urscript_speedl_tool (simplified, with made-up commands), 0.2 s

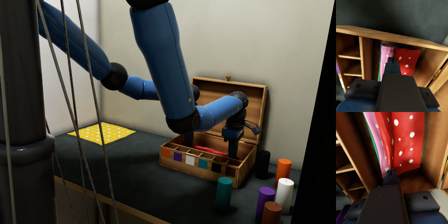R 274 458 1034, 4 100 6, 51 -7 86, 2. L 108 457 1132, 3 100 6, 50 -7 86, 2. Base. Camera 527, 1 27 96, 100 -4 0

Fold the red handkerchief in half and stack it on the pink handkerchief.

right: speedl(in_tool([0.003, -0.056, 0.048, 0.21, 0.01, 0.00]), a=5)
right: rq_move(254)
left: speedl(in_tool([0.002, -0.054, 0.051, 0.21, 0.00, 0.00]), a=5)
left: rq_move(255)
set_base([0.000, 0.000, 0.00])
